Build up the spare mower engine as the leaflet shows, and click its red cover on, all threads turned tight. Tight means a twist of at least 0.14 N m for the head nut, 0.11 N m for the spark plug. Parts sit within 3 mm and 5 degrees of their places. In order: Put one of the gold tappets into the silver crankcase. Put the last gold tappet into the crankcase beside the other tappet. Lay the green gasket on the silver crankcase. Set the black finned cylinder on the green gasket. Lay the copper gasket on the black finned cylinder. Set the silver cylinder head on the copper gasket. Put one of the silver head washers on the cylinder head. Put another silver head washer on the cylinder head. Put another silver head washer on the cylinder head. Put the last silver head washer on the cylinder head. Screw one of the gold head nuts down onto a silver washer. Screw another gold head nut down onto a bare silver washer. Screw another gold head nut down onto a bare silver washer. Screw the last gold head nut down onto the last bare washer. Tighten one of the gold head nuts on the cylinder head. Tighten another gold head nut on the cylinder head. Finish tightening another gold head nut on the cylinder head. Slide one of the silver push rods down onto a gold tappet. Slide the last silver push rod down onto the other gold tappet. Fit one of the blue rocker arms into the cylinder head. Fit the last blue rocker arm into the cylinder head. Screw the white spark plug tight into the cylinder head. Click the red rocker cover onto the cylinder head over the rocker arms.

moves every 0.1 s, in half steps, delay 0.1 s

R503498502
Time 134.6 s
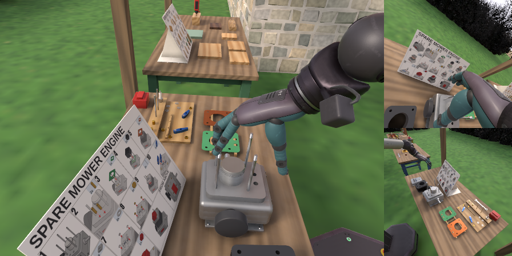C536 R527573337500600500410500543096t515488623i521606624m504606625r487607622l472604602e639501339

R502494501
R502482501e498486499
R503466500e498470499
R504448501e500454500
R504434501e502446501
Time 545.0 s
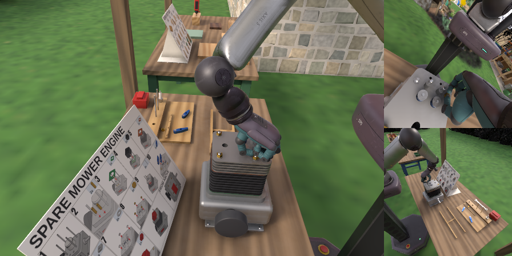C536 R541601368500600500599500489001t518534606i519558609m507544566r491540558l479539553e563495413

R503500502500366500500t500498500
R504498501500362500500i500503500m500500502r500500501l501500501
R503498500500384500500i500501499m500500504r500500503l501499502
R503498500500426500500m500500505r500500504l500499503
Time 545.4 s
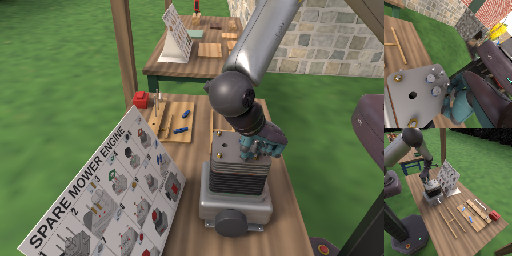C536 R541601368500600500588500548005t518532606i519561609m507544567r491540559l479539554e558494405

Rm500500505r499500504
Rr499500504l500500504
hold
R500496503502500501500m499500501
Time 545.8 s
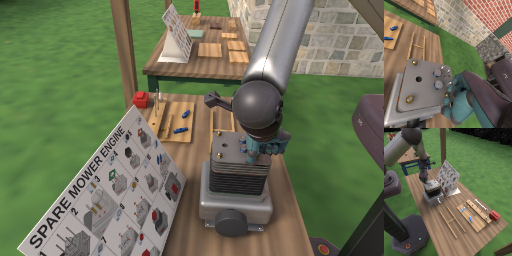C536 R541601368500600500560500580005t518532606i518562608m507544573r490540564l478538557e558492402

hold
hold
Rt500501500i500498500
R501498506500506500500t499505500i500495500
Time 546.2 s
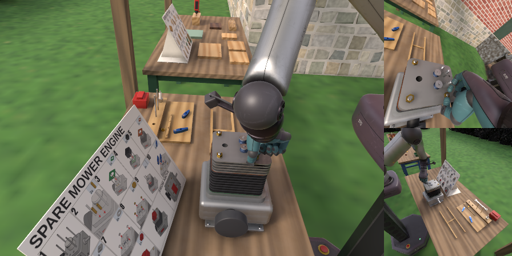C536 R541601367500600500559500581005t518532606i518562608m506543574r490540566l478538560e557492401

R501498506500516500500i500495500e499508512
R499498504500550500500t500504500i501494499
R499498502500588500500t500499500i500498499
R499500502500616500500t501502498i501495497m500500499r500500499l500501499
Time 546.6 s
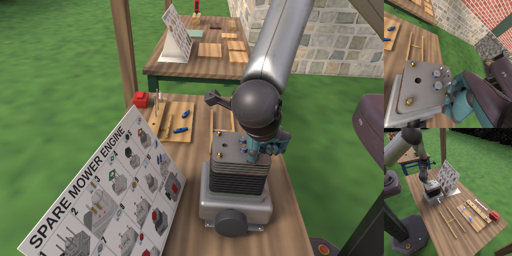C536 R541601368500600500566500575001t517535607i518558609m506544574r490540566l479539560e557492403

R499500502500630500500t501506496i501492495m500500497r500500497l501500498
R498500499500636500500t502509495i502490494l501500497
R497500500498632499500m500500497r500500497l501500497
R497498500498598499500t501510495i502489494m500500497r500500497
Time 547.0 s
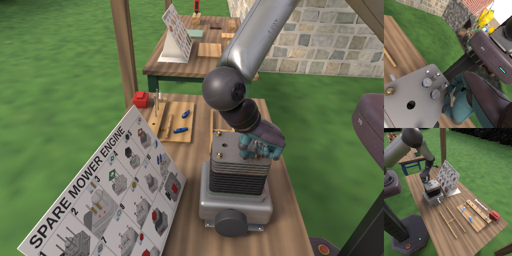C536 R541601368500600501598500520001t517534606i518558609m506544572r490540564l479539558e560494409

Rm500500497r500500497l501500497
Rm500500497r500500497
Rm500500497r500501497l500500498
hold
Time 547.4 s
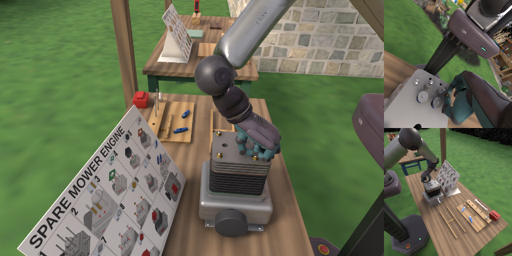C536 R541601368501600500598499480001t517534606i518558609m506544568r490540560l480539554e564495414

Rm500500497r500501498l500501498
R499500502499480502500t501505498i501494497m500500499r500500499l500500499
R500500500499438502500t500500499i500499500m500500501r500499501l501500501
R502500501500400500500t500498500i500502500m500500502
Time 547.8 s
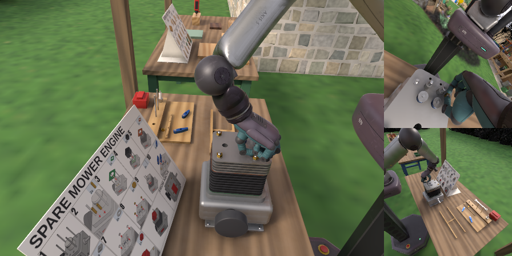C536 R541601368500600500599500484001t517535607i518558609m506544565r490541558l479539553e564495414

R503500500500376500500t500496501i500503500e461502451
R503498500502366501500t500497501
R504498501502362501500t500499500
R504496501502384501500i500501499m500500504r500500502l500500502
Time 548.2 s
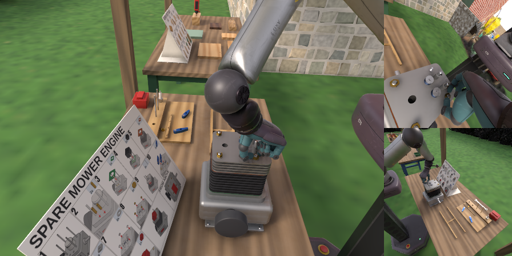C536 R541601368500600500588500548005t517532607i518561609m506544567r490540559l479539554e559495407

R503498500501426498500m500500505r500501503
R502498501m500500506r500500504
Rr500500504l500500504
hold
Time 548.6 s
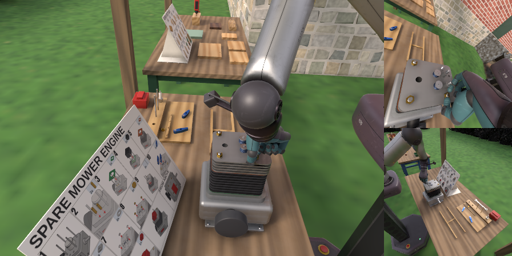C536 R541601368500600500560500580005t517532607i518562609m506543572r491540563l479539556e557492402

Rr500500502
Rm500500501
Rt500505500i500494499
R500498503502506501500
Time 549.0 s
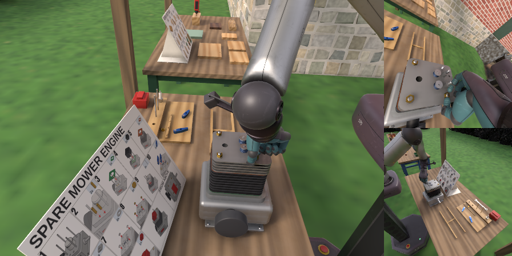C536 R541601368500600500560500580005t517532606i518562609m506543573r491540566l478539559e557492402

R500498503502530501500i500494499
R500498503500570500500i501494500e503516524
R499500502499606502500t501500498i501497498
R499500502499626502500t502504497i502494496m500500498r499501498l500500498
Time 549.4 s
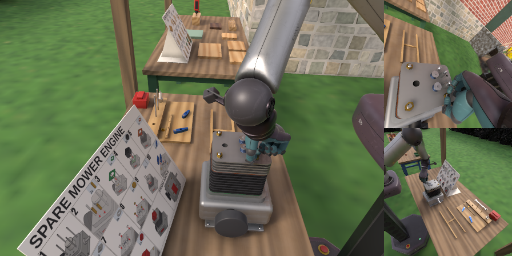C536 R541601368500600501574499567001t516534607i518558610m506543574r491540566l479539559e557493403

R497502500500634500500t502508494i502491493m500500497r500500497l501500497
R497500500500636500500t502509495m500500497
R496500502498616499500t501510495i501489494m500500497r500500497l501501497
R498498503500576500500m500500497r500500497
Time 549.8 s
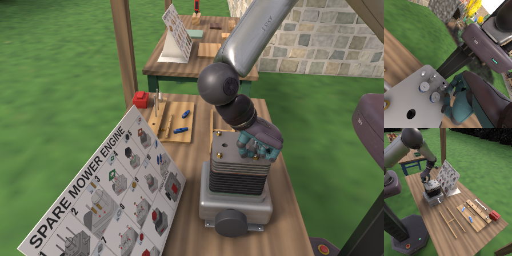C536 R541601368500600501600500502001t518534606i519558609m506543571r491540563l479539557e561495410

Rm500500497l500500498
R499498502500516500500m500500497r500500497l500500498
hold
Rm500500497r500501497l500501498
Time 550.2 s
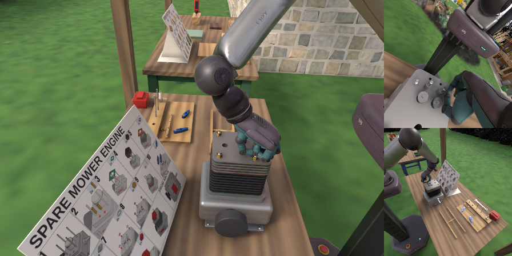C536 R541601368501600501598500479001t517535606i518558609m506544567r491540559l479540554e564495414

R499498502499496502500t501507497i502491495
R500500500499460502500t500502499i500497499m500500501r500500501l501500500
R502500501500418500500t500499500i500501500l500499501
R502500501500384500500t500496501i500503500
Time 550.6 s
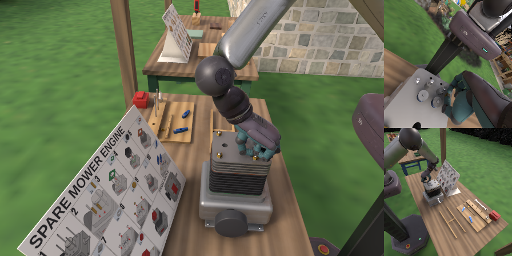C536 R541601368500600500599500489001t517535606i518558609m506543566r491540558l479540553e564495414

R503500500500368500500e464498450
R504498501500364500500t500499500
R504496501502370501500i500502499m500500502r500500502l500500502
R503496500502406501500i500501499m500500505l500500504
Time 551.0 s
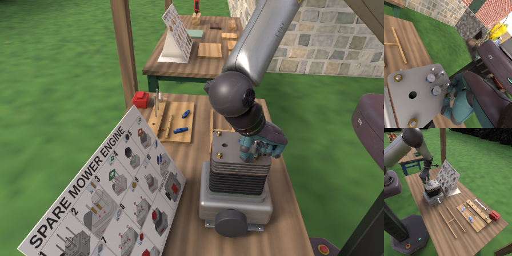C536 R541601368500600500583500556005t517532607i518561609m506544567r491540559l478540554e558494406

R503498500503446500500m500500505
Rm500500504r499500505l501500504
Ri500499500m500500503
hold
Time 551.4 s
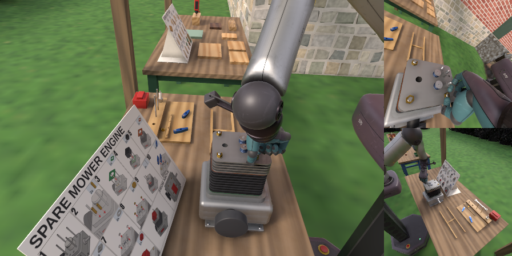C536 R541601368500600500560500580005t517533606i518562608m507543573r490540564l479539558e557492402

hold
R502496504500506500500t500504500i501494499
R500498503500516500500
R500498503500550500500t500504500i500494499
R499500502499588502500i500494500e507518532
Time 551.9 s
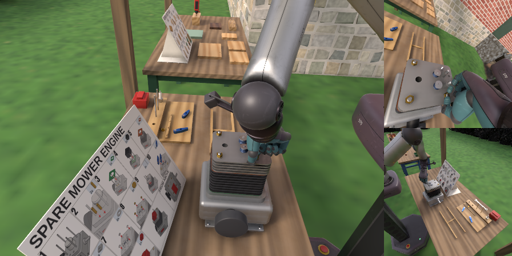C536 R541601368500600501561499579001t517534607i519558609m507543574r490540566l479540559e557492402

R499500502499616502500t501500498i501497498
R499500502500630500500t501504497i501494496m500500498r500501498l500500499
R496502502500634500500t502508495i502491493m500500497r500500497l500500497
R496500502498630499500t502509495i502490494m500500497
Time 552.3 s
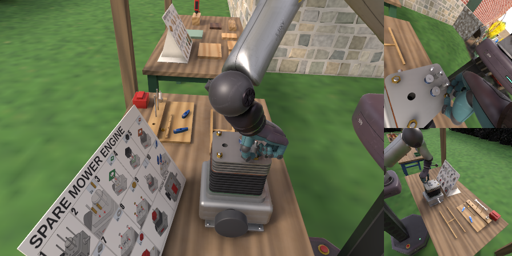C536 R541601368500600500589500546001t517534607i518558609m507543574r490540566l479540559e559495407

R496500502498596499500t501510496i502489494m500500497r500500497
R498498503500558500500m500500497r500500497l501501498
Rm500500497l501501498
Rm500500497r500500497l501501498
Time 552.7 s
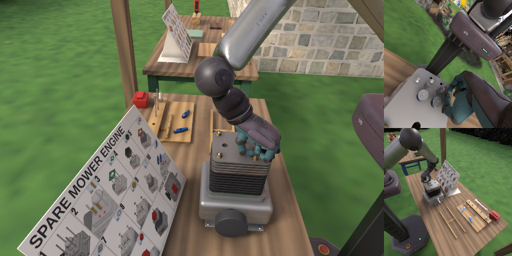C536 R541601368501600500598499482001t517535606i518558609m507543570r490540562l479540556e564495414

Rm500500497l500500498
Rm500500497r500501497l500500498
R499500502499478502500t501504498i501494497m500500499r500500499l500500499
R502500501499438502500t500500499i500499500m500500502r500500501l500500501
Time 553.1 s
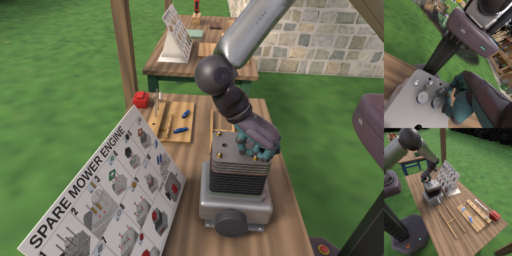C536 R541601368500600501598500478001t517535607i518558609m507543566r490540559l479540553e564495414

R502500501500398500500t500498500i500502500
R502500501500374500500t500496501i500503500
R504500501501366498500t500497501r500500501e467496450
R504498501500364500500t500499500
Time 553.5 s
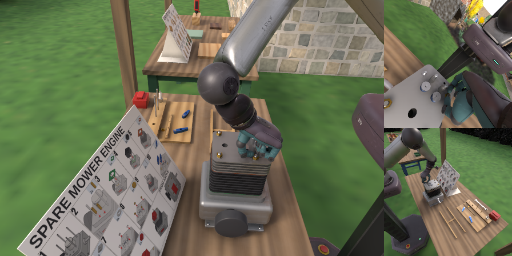C536 R540601368500600500598500522003t517533607i518560609m507543568r490540560l478540554e560495409

R504498501501386498500i500502499m500500503r500500502l501499502
R503498500502426501500i500501499m500500504r500501503l501498503
R503498500502464501500i500500499m500500505r500500504
Rr500500504l500500503
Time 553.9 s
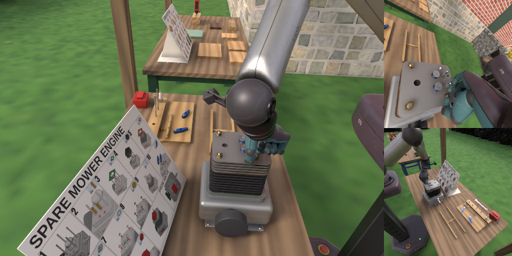C536 R541601368500600500564500577005t517532607i518562609m507543570r490540562l479539556e557493403

hold
Rm499500501
Rt500501500i500498499m499500501l501500501
R500498503500504500500t500505500i500494499
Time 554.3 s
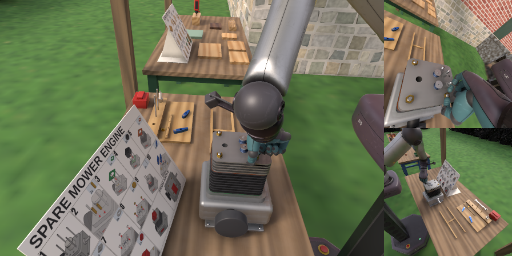C536 R541601368500600500559500580005t517532607i518562609m507543573r490540566l478539559e557492402

R500498503500508500500
R500498503500534500500i501494500
R499498502500572500500t500498499i500499499
R499500502500606500500t501502497i501496497m500500499r500500499l500500499e508520537
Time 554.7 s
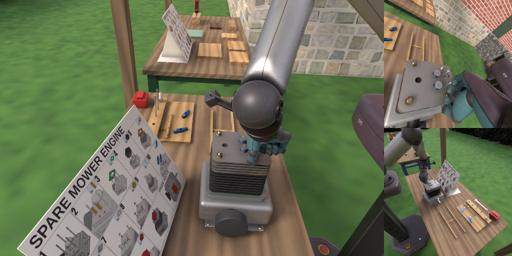C536 R541601368500600500563500578001t517535607i518558609m506543574r490540566l479539559e557493402

R497500500500626500500t502506496i502493495m500500497r500500497l500500497
R499500502498634499500t502509495i502490494
R497500500498636499500m500500497r500500497
R498500503498610499500i501489494m500500497r500500497l501501498
